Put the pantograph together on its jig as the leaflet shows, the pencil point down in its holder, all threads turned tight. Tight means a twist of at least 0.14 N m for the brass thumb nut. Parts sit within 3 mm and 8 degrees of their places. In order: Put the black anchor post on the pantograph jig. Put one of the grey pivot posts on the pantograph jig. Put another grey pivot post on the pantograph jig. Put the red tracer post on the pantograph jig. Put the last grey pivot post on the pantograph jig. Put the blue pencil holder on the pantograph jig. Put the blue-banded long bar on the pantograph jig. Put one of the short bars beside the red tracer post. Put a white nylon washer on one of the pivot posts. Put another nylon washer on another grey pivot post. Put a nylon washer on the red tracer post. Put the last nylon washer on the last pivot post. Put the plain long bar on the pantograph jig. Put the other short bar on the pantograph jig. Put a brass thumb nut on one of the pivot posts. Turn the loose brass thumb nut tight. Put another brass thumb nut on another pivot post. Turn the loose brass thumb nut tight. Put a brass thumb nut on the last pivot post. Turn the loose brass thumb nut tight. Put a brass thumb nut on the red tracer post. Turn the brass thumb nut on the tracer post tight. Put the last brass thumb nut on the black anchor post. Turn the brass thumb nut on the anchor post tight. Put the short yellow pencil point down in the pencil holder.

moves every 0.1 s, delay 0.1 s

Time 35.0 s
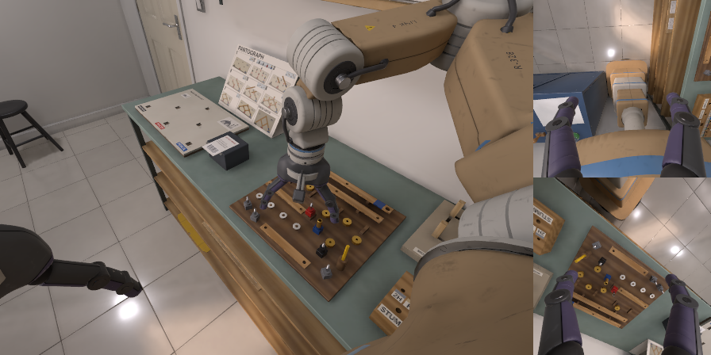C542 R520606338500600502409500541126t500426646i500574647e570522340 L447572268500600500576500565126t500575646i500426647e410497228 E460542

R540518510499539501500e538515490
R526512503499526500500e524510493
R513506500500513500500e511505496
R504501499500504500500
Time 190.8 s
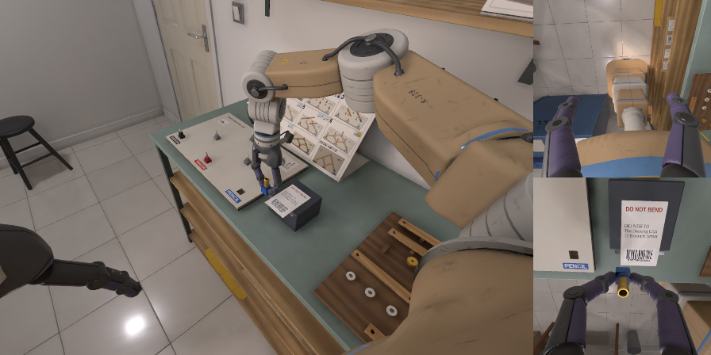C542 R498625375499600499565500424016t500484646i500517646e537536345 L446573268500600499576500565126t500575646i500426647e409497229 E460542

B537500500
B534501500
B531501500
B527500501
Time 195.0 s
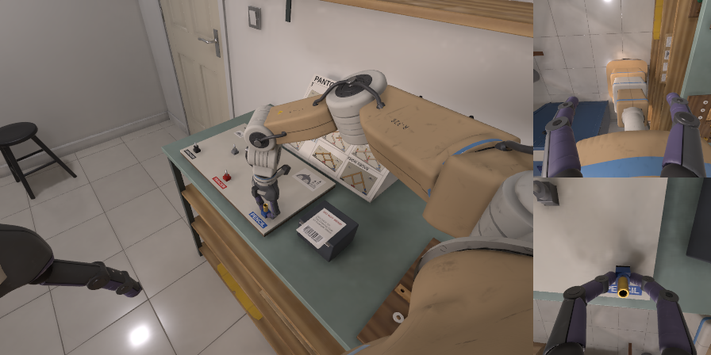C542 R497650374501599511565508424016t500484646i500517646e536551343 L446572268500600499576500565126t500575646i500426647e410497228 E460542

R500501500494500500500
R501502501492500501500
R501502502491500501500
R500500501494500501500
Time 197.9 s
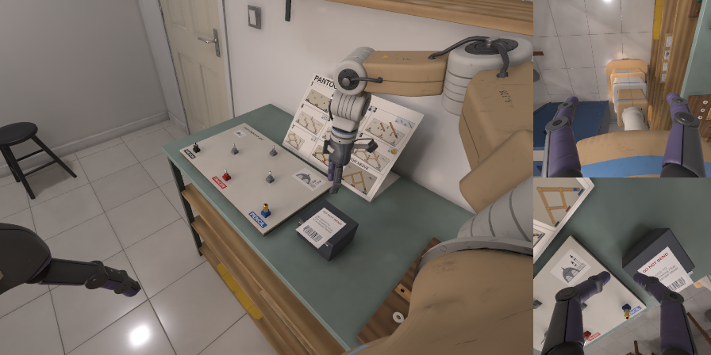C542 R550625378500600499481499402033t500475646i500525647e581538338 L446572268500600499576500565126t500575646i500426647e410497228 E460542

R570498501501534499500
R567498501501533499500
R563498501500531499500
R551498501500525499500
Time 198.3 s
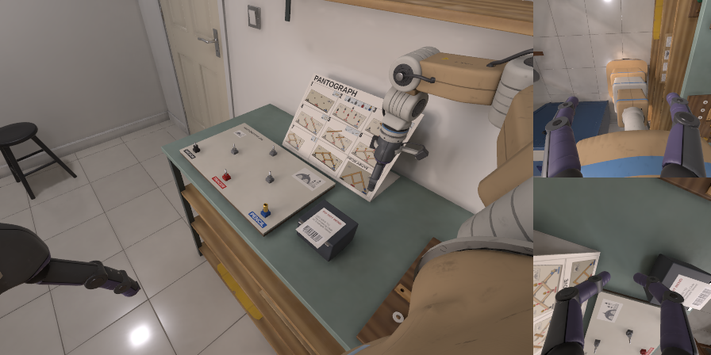C542 R578624380500600500438499422033t500475646i500525647e593540331 L446572268500600499576500565126t500575646i500426647e410497228 E460542

R536498500501517499500
R518498499501509499500
hold
hold
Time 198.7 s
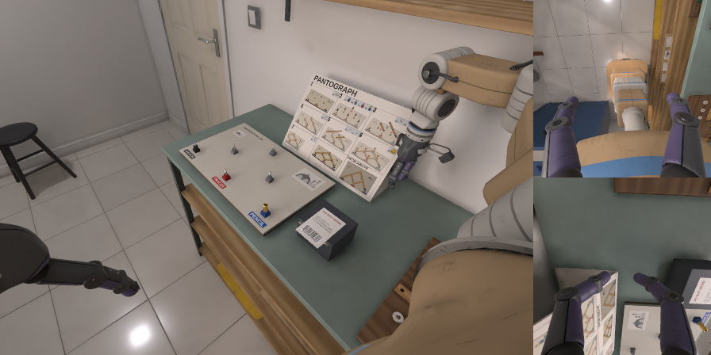C542 R588624380500600500426500433033t500475646i500525647e595541330 L446572268500600499576500565126t500575646i500426647e409497228 E460542

hold
hold
hold
B495500500
B485500500
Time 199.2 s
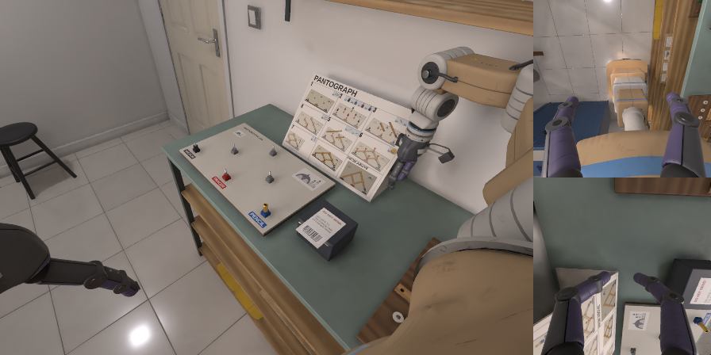C542 R588624380500600500426500433033t500475646i500525647e596541329 L446572268500600499576500565126t500575646i500426647e410497227 E460542

R501498497 B473500500
B463500500
B454500500
B445500500
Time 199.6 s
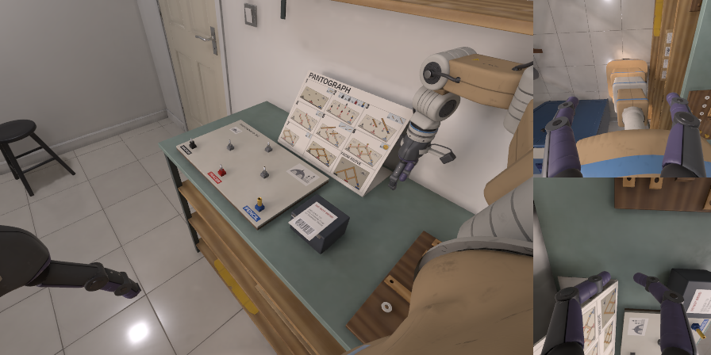C542 R589625380500600500426500433033t500475646i500525647e598541326 L446572267500600499576500565126t500575646i500426647e412497225 E460542

B438500500
B433500501
B432501501
B429501500
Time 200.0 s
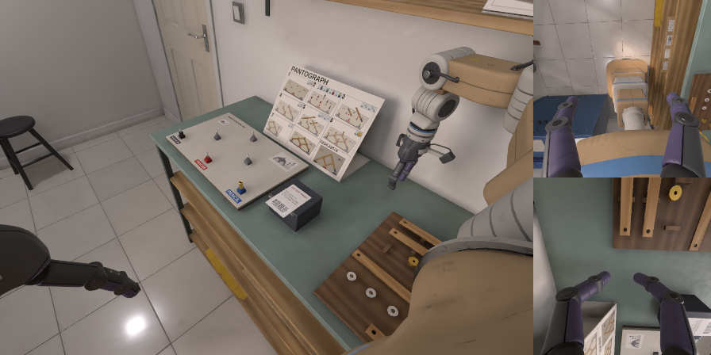C542 R588625380500600500426500433033t500475646i500525647e598541326 L446572268500600499576500565126t500575646i500426647e412497225 E460542

B432500500
B434500500
B440500500
B448500500
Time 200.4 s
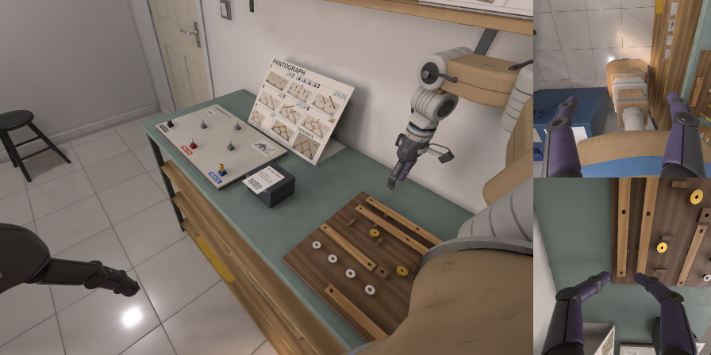C542 R588625381500600500426500433033t500475646i500525647e596541328 L446572268500600499576500565126t500575646i500426647e411497226 E460542

B455500500
B466500500
B477500500
B488500500
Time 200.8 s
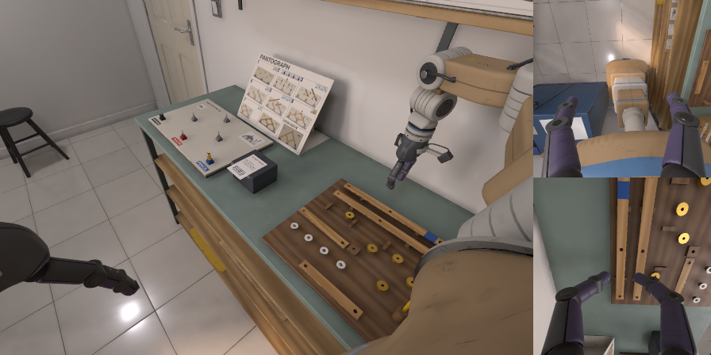C542 R588625381500600500426500433033t500475646i500525647e594541330 L445572268500600499576500565126t500575646i500426647e409497228 E460542

hold
hold
hold
hold
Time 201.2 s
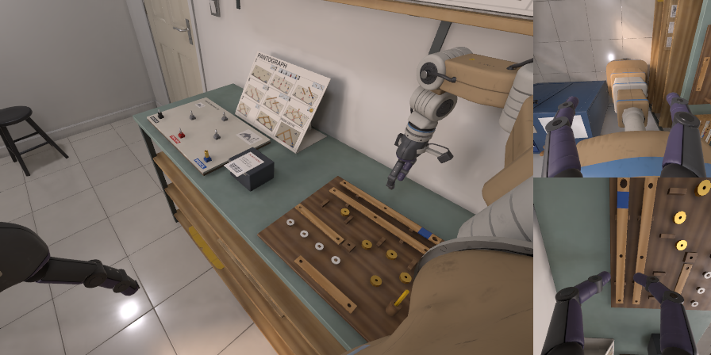C542 R588625381501600500426500433033t500475646i500525647e595541330 L445572268500600499576500565126t500575646i500426647e410497228 E460542

hold
hold
hold
R500509498
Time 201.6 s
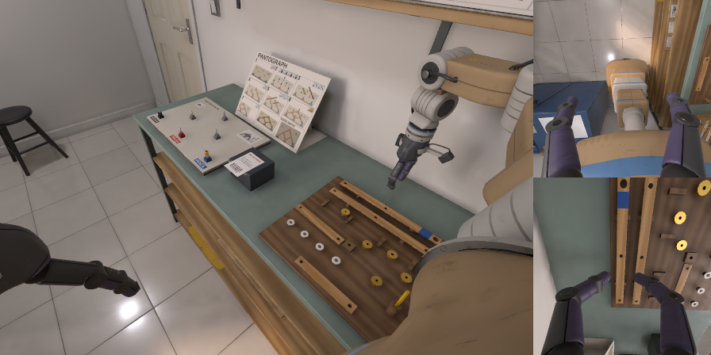C542 R588625380500600500426500433033t500475646i500525647e595541330 L446572268500600499576500565126t500575646i500426647e409497228 E460542

R501521498
R502534498
R503541498
R503537497
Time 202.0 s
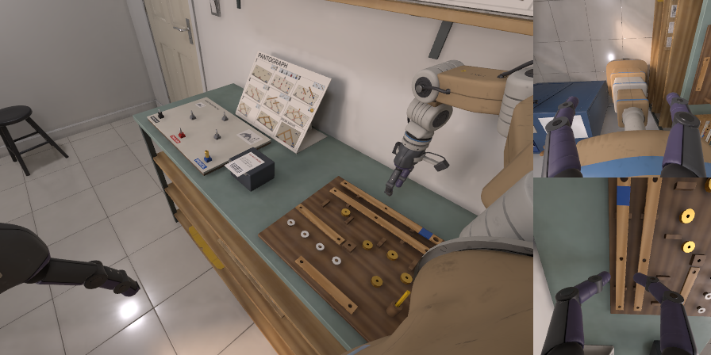C542 R589636380501600500426500433033t500475646i500525647e592544332 L446572268500600499576500565126t500575646i500426647e410497228 E460542

R502527498
R500512498
hold
hold
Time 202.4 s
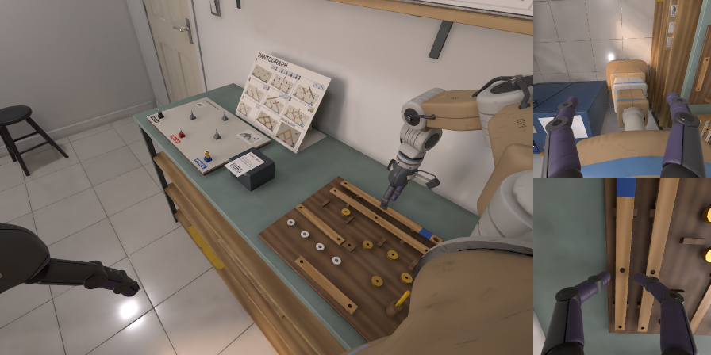C542 R589646380501600500426500433033t500475646i500525647e591547333 L446572268500600499576500565126t500575646i500426647e410497228 E460542

R500498498
R500500499
R500506499
R500512499
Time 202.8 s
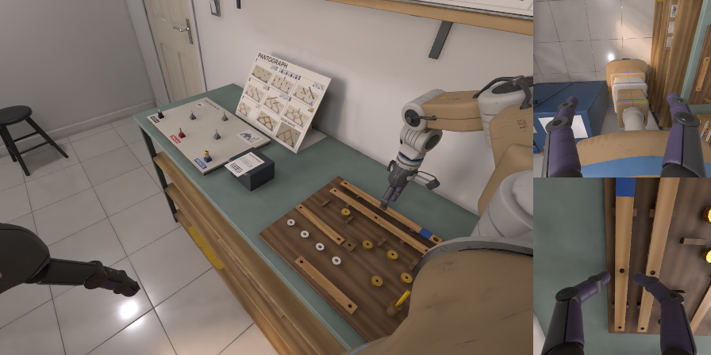C542 R589646380500600500426500433033t500475646i500525647e590547333 L446572268500600499576500565126t500575646i500426647e410497228 E460542

R499514498
R500511498
R500506498
hold
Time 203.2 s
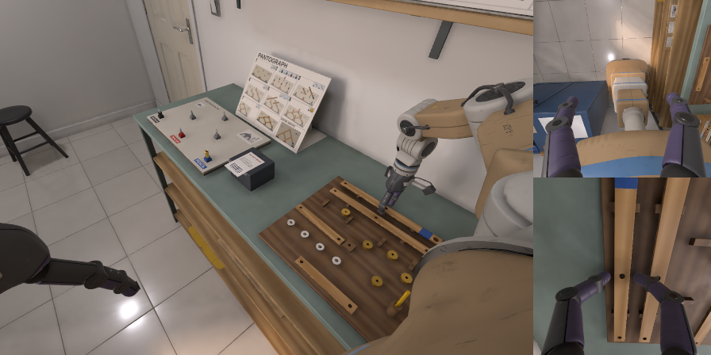C542 R590652380500600500426500433033t500475646i500525647e588550334 L446572268500600499576500565126t500575646i500426647e410497228 E460542

hold
Rt500505500i500495500
hold
Rt500505500i500495500
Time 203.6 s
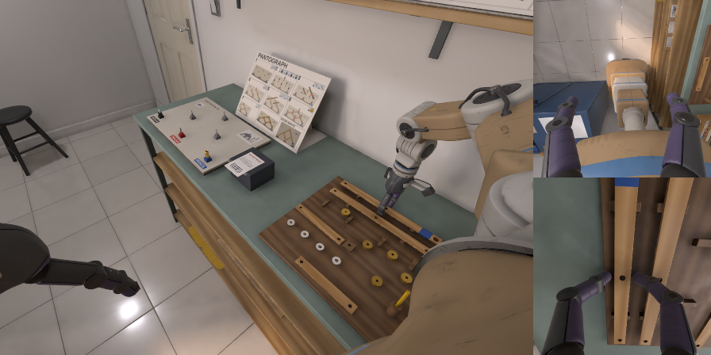C542 R589653380500600500426500433026t500478646i500522647e588550334 L446572268500600499576500565126t500575646i500426647e410497228 E460542

Rt500505500i500495500
Rt500505500i500495500
Rt500501500i500498500
Rt500506497i500490496
Rt500512495i500482492
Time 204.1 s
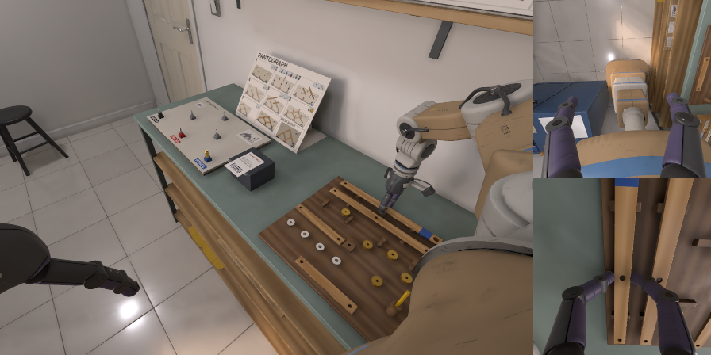C542 R589653380500600500426500433021t500481647i500519647e588550334 L446572268500600499576500565126t500575646i500426647e410497228 E460542

Rt500515493i500477489
Ri500478491
Rt500515494
Ri500478491
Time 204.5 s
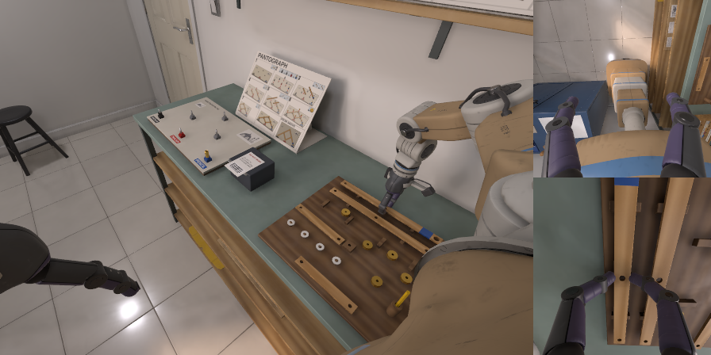C542 R589653380500600500426500433018t500483645i500517646e588550334 L446572268500600499576500565126t500575646i500426647e410497228 E460542

hold
R500496498
R500487498
R499475498
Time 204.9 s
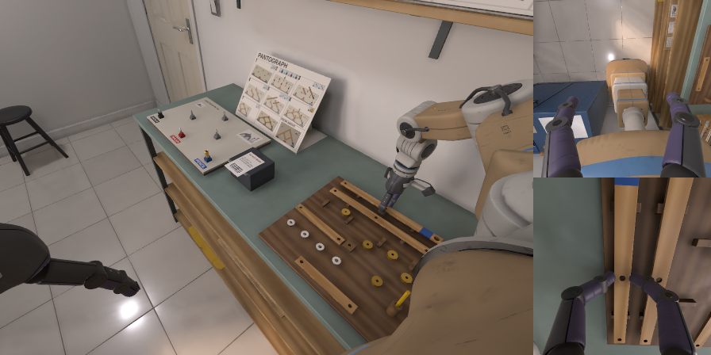C542 R590651380501600500426501433018t500483645i500517646e589549333 L446572268500600499576500565126t500575646i500426647e410497228 E460542

R498458498
R495445498500502501500
R480445499500507501500
R461454501499512500500
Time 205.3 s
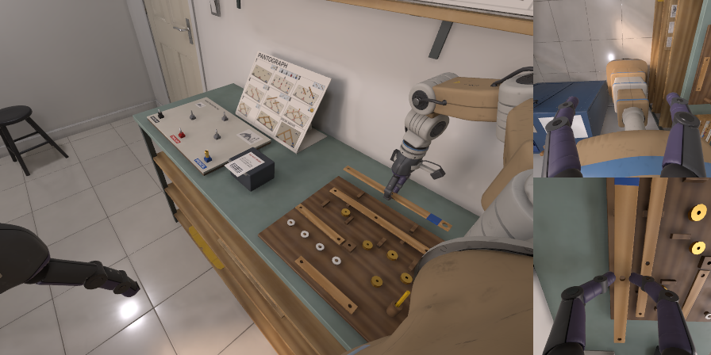C542 R586631381499600501423500436018t500483645i500517646e594543330 L446572268500600499576500565126t500575646i500426647e409497228 E460542

R444473503499517499500
R433488504499521500500e466491522 Le503500502
R430497503499522500500e459490522
R428497504500523500500e454491523
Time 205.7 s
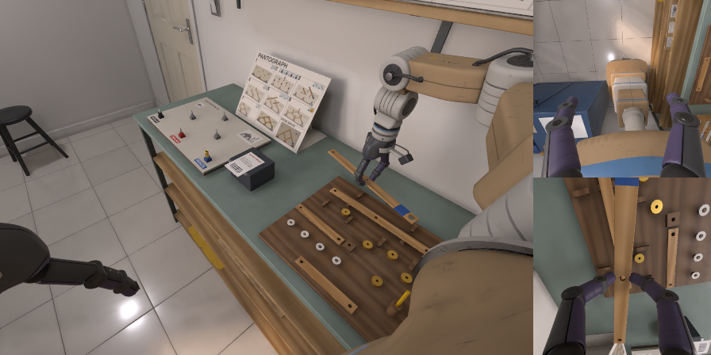C542 R560625383500600501408501460018t500483645i500517646e583538337 L446572268500600499576500565126t500575646i500426647e410497228 E460542

R431498503500523500500e450495520
R429498504500523501500e442495517
R431498504500522501500e441498514
R437498503500520501500
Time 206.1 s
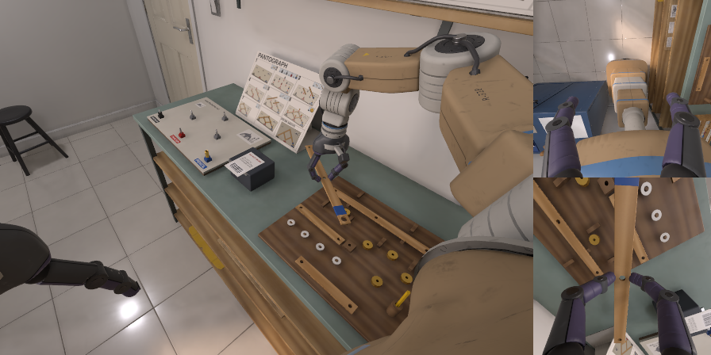C542 R532625385501600500400501491018t500483645i500517646e561536344 L446572268500600499576500565126t500575646i500426647e410497228 E460542

R449498501500516501500
R464498500500512500500
R483498499
R494498499501502501500
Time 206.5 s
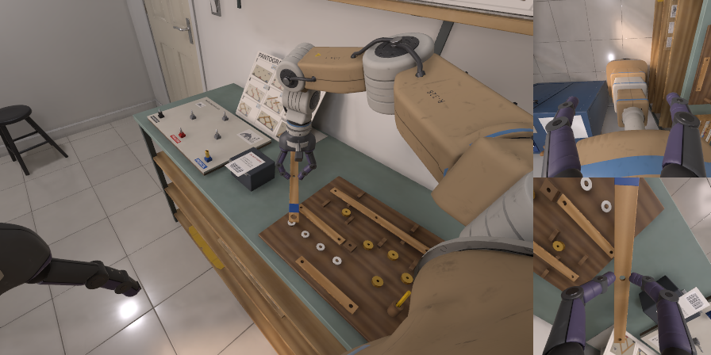C542 R516625386501600499400501509018t500483645i500517646e546538344 L446572268500600499576500565126t500575646i500426647e411497228 E460542

R500498498501500501500
hold
hold
B502500500
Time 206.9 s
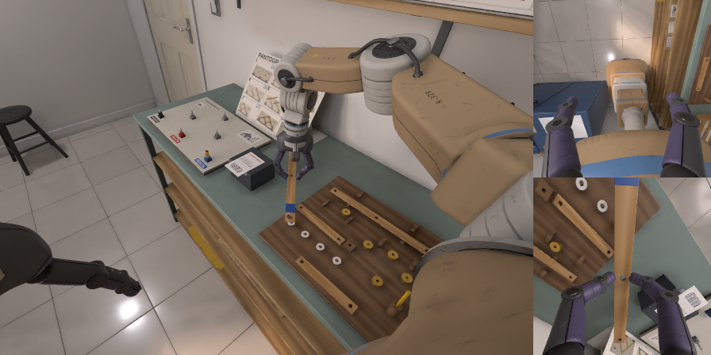C542 R516625386500600500400500509018t500483645i500517646e546538345 L446572268500600499576500565126t500575646i500426647e410497228 E460542

R500498498 B505500500
B509500500
B512500500
B516500500
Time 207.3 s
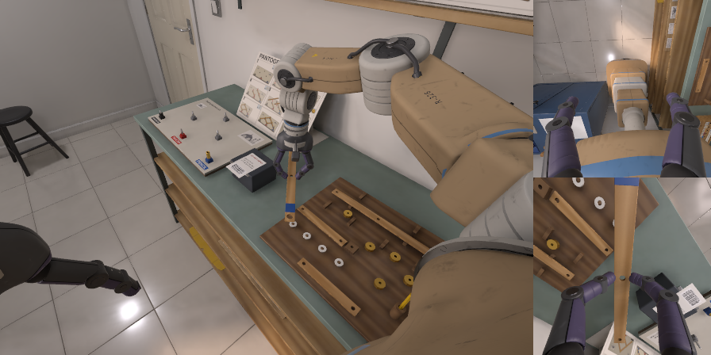C542 R515625386500600500400500509018t500483645i500517646e546538345 L446572268500600499576500565126t500575646i500426647e410497228 E460542

B520500500
B524500500
B527500500
B530500500
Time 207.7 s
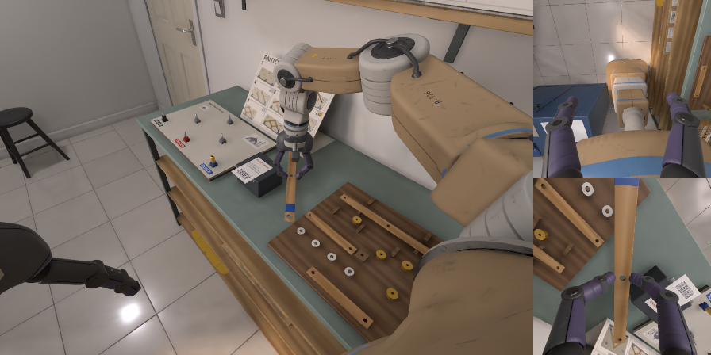C542 R515625386500600500400500509018t500483645i500517646e546538345 L446572268500600499576500565126t500575646i500426647e410497228 E460542

B533500500
B535500500
B538500500
B540500500
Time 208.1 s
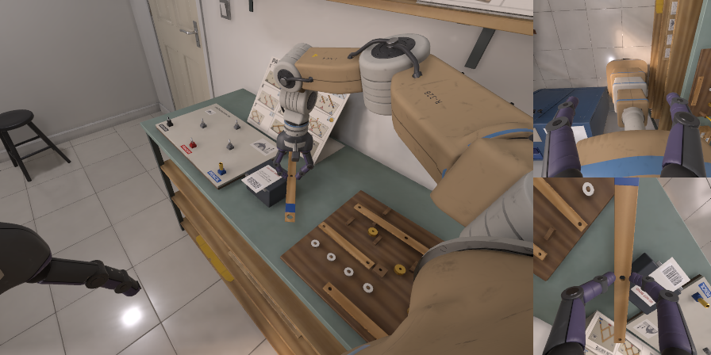C542 R516625386500600500400500509018t500483645i500517646e546538345 L446572268500600499576500565126t500575646i500426647e410497228 E460542

B543500500
B544500500
B545499500
B546499500
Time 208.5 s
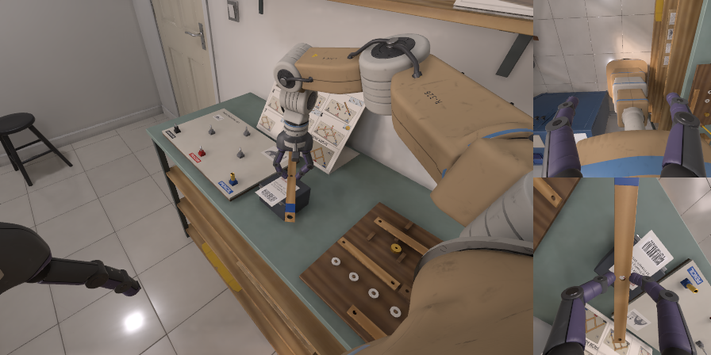C542 R516625386500600500400500509018t500483645i500517646e546538345 L446572268500600499576500565126t500575646i500426647e411497228 E460542

B546500500
B548500500
B548500500
B548500501
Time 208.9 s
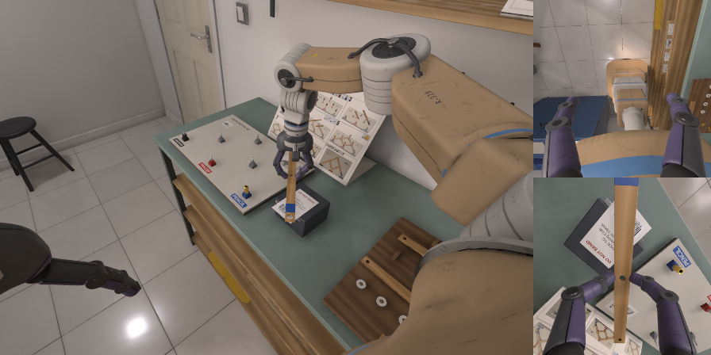C542 R516625386500600500400500509018t500483645i500517646e546538345 L446572268500600499576500565126t500575646i500426647e410497228 E460542

B547500501
B545500500
B544500500
B543500500
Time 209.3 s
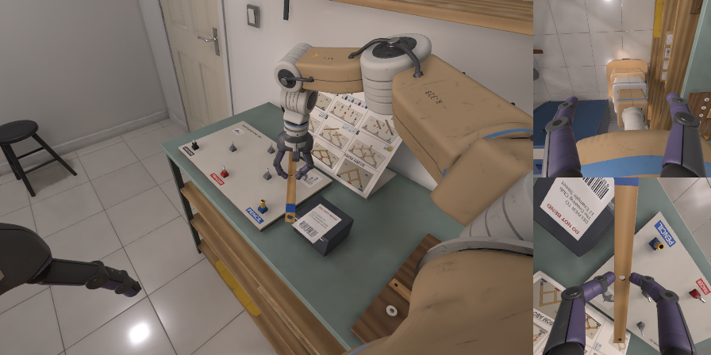C542 R516625386500600500400500509018t500483645i500517646e547538344 L446572268500600499576500565126t500575646i500426647e411497228 E460542

B542500500
B540500500
B537500500
B534500500
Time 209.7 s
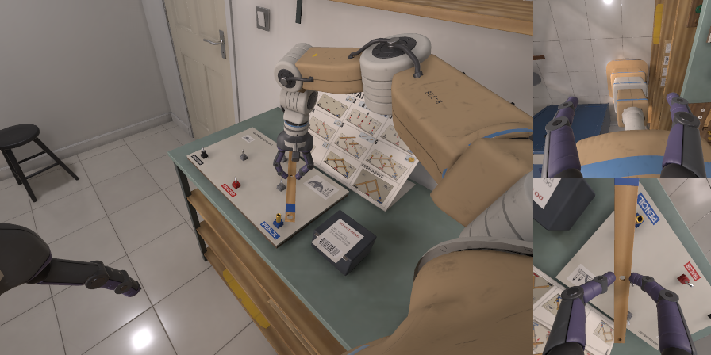C542 R516625386500600500400500509018t500483645i500517646e547538344 L446572268500600499576500565126t500575646i500426647e411497227 E460542

B531500500
B529500500
B525500500
B522500500
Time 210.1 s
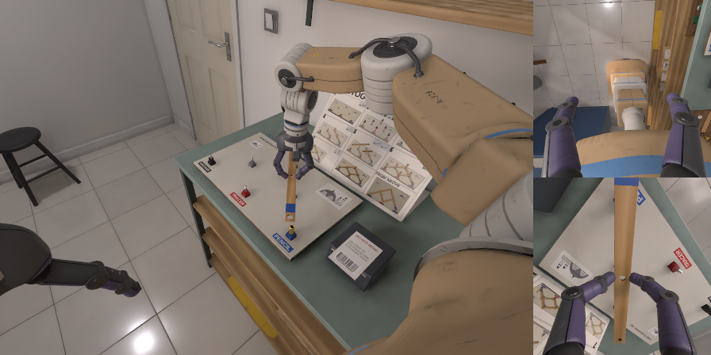C542 R516625386500600500400500509018t500483645i500517646e547538344 L446572268500600499576500565126t500575646i500426647e411497228 E460542

B518500500
B515500500
B512500500
B507500500
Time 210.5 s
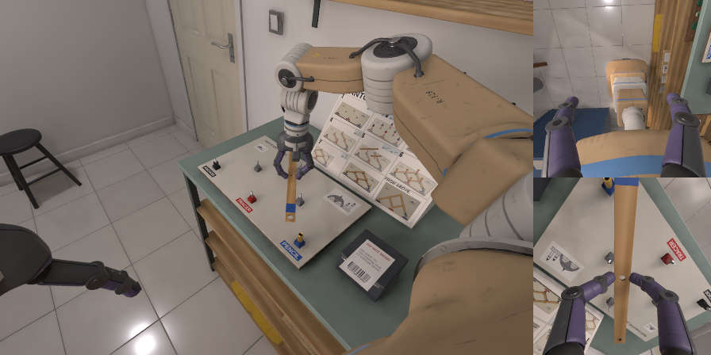C542 R516625386500600500400500509018t500483645i500517646e547538344 L447572268500600499576500565126t500575646i500426647e411497228 E460542

B503500500
hold
hold
hold
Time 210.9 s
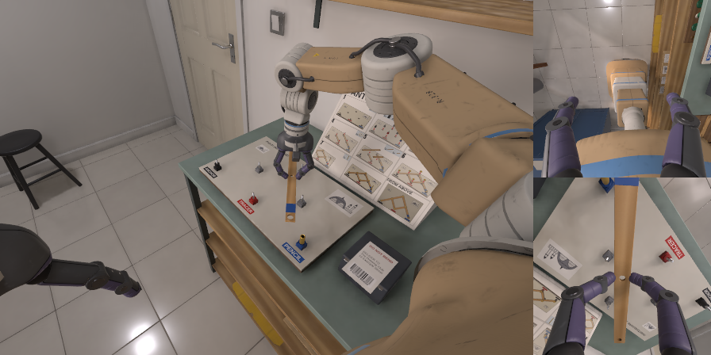C542 R516625386500600500400500509018t500483645i500517646e546538345 L446572268500600499576500565126t500575646i500426647e410497228 E460542

hold
R502511499
R505524500
R507530500
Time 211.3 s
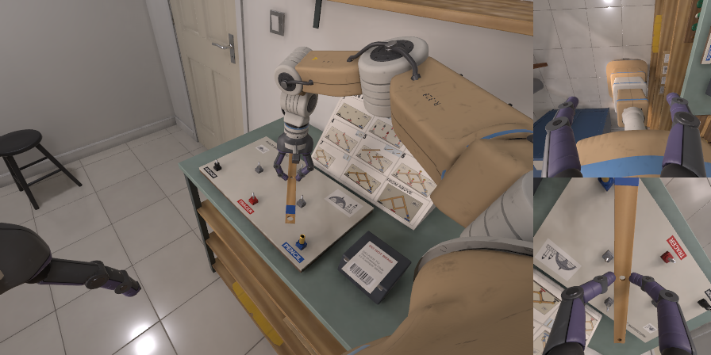C542 R517630386500600500400500509018t500483645i500517646e546541345 L446572268500600499576500565126t500575646i500426647e411497228 E460542

R506527500501500500500
R503516499
hold
R500498498
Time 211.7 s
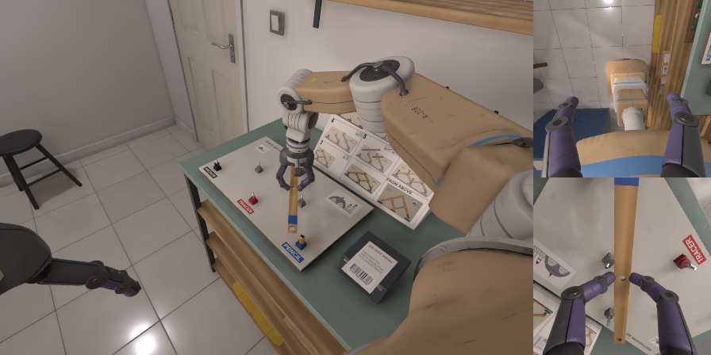C542 R518638387500600501400500509018t500483645i500517646e545546344 L446572268500600499576500565126t500575646i500426647e410497228 E460542

hold
R502498497
R509499495
R515499493
R517501492
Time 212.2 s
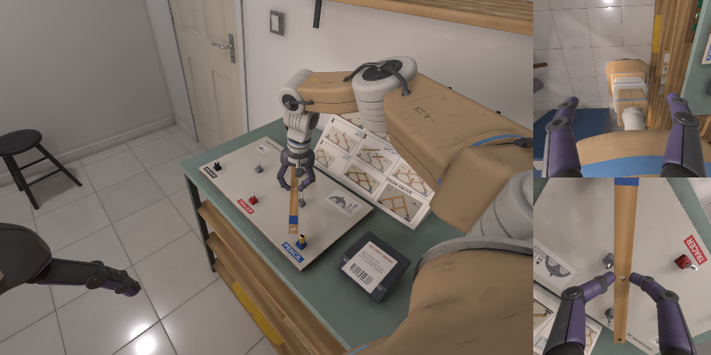C542 R520638386500600501400500509018t500483645i500517646e550545345 L446572268500600499576500565126t500575646i500426647e411497228 E460542

R513503493
R507506495
R503509496
R501510497
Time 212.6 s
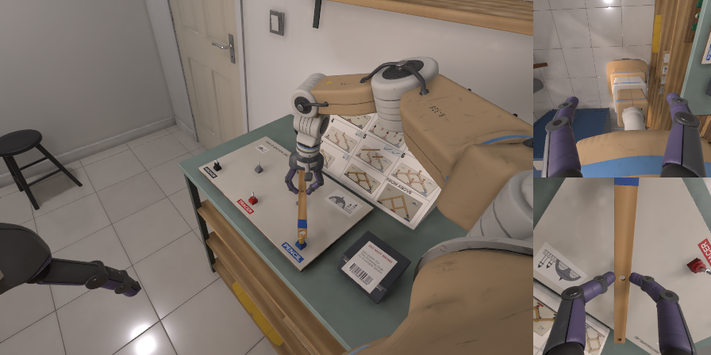C542 R525641385500600501400500509018t500483645i500517646e553547345 L446572268500600499576500565126t500575646i500426647e410497228 E460542

R500509498
hold
R500500498
hold
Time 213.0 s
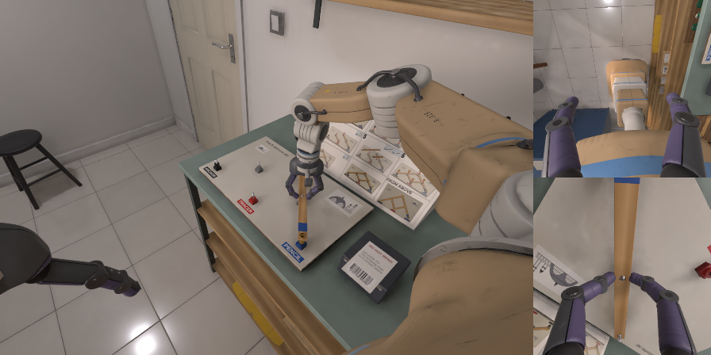C542 R525644385500600501400500509018t500483645i500517646e552549344 L446572268500600499576500565126t500575646i500426647e410497228 E460542

hold
hold
R500499498
R500501498
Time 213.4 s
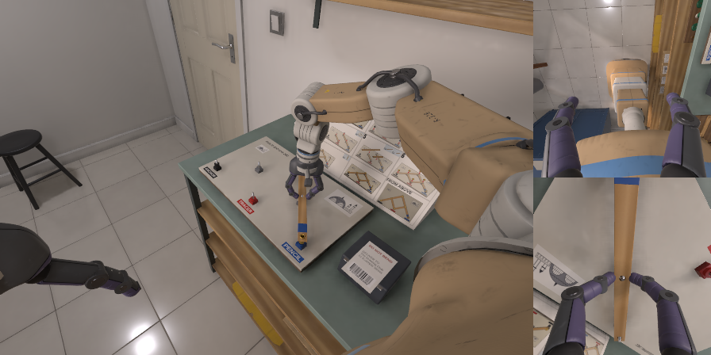C542 R525644385500600501400500509018t500483645i500517646e552549344 L446572268500600499576500565126t500575646i500426647e410497228 E460542

R500502498
R500501498
hold
hold
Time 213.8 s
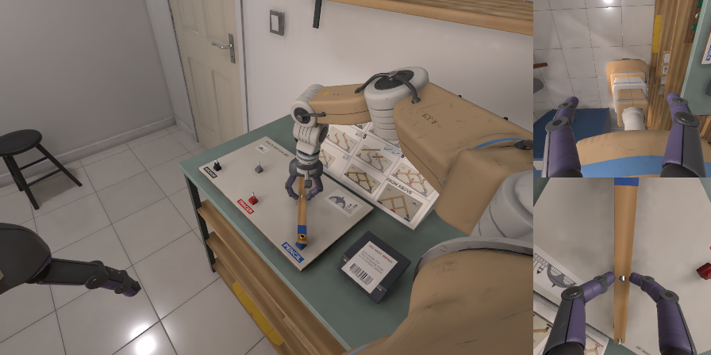C542 R525646385500600501400500509018t500483645i500517646e552549344 L446572268500600499576500565126t500575646i500426647e410497228 E460542

hold
R500502498
R500505498
hold
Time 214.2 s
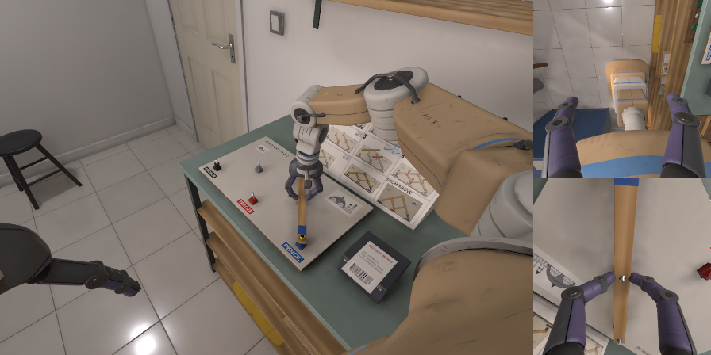C542 R525647385500600501400500509018t500483645i500517646e551551344 L446572268500600499576500565126t500575646i500426647e410497228 E460542

hold
hold
R500499498
R500501498t500511496i500483493
Rt500504499i500494498
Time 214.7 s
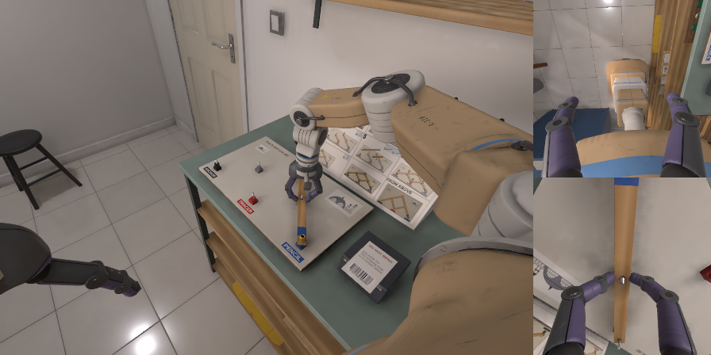C542 R525648385500600501400500509018t500483645i500517646e551551344 L446572268500600499576500565126t500575646i500426647e410497228 E460542

Rt500499500i500501500
Rt500497500i500503500
Rt500495500i500505500
Rt500494500i500506500
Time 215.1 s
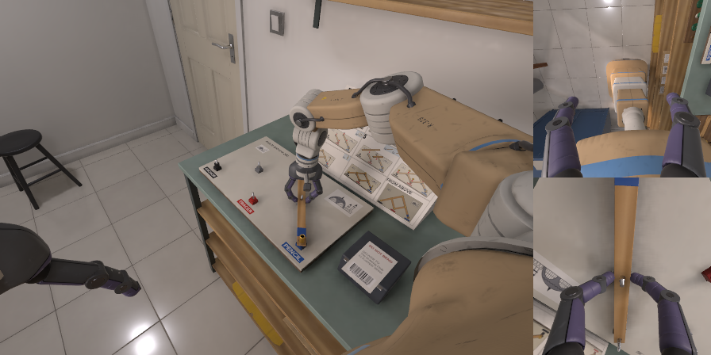C542 R525648385500600501400500509023t500480646i500520646e551551344 L446572268500600499576500565126t500575646i500426647e410497228 E460542

hold
hold
R500496498i500501500
R501489498
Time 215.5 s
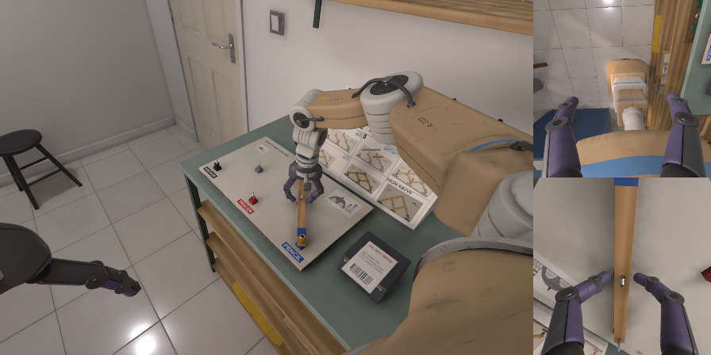C542 R525648385500600501400500509034t500475646i500525647e551551344 L446572268500600499576500565126t500575646i500426647e410497228 E460542

R501480497
R501468497
R500461498
R500464498
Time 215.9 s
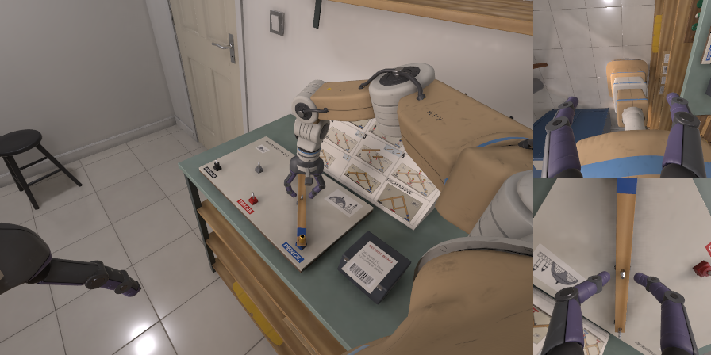C542 R525639385500600501400500509034t500474646i500525647e555545345 L446572268500600499576500565126t500575646i500426647e410497228 E460542

R500472497
R500484497
hold
hold
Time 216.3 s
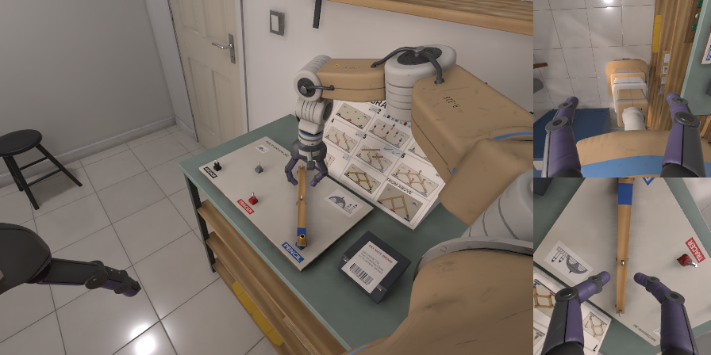C542 R525630385500600501400500509034t500474646i500525647e556541345 L446572268500600499576500565126t500575646i500426647e410497228 E460542

hold
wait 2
Rt500498501i500502501
Rt500486504i500514503
Rt500468504i500531503
